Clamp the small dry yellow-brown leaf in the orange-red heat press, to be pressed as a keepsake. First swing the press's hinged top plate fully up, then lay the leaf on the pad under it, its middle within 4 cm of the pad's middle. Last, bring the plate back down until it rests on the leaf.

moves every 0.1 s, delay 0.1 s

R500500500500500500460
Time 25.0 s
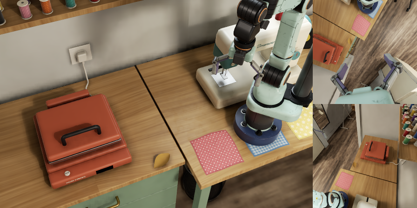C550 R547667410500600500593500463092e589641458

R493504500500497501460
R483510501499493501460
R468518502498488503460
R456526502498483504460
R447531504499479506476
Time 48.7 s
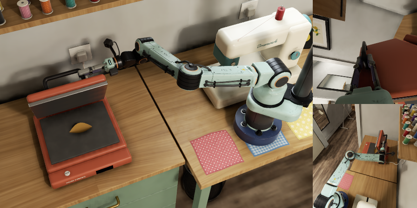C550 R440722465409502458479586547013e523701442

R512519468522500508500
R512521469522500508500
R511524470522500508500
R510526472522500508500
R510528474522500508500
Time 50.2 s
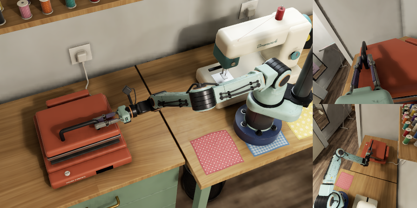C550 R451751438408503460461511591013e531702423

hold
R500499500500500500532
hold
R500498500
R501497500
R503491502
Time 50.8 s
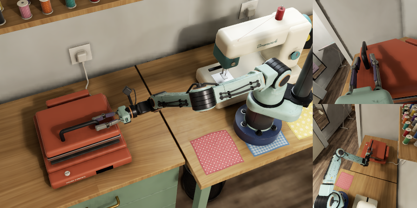C550 R451751437408503460461511591035e531701423

R506483504
R512470508
R519460509
R523457509
R524461508
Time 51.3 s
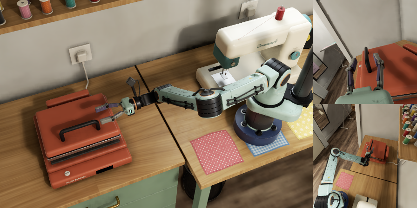C550 R456740440408504460461511591046e535701418

R520471506
R515479504
R508488501
R504494500
R501498500
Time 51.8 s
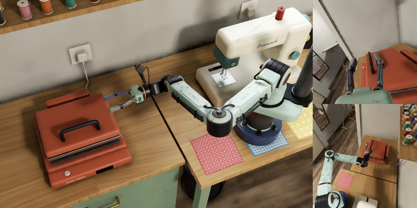C550 R463730442408504460461511591046e542709408

hold
hold
hold
hold
hold
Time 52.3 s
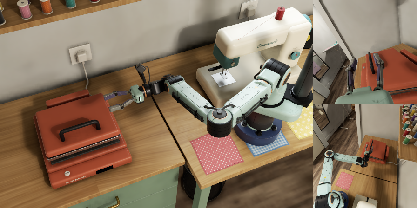C550 R463730442408503460461511591046e543709408

hold
hold
hold
hold
hold
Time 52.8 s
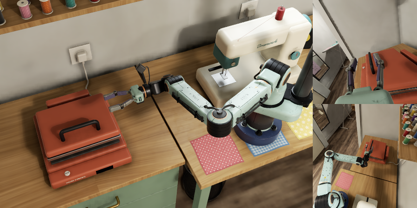C550 R463730442408503460461511591046e543709408

done
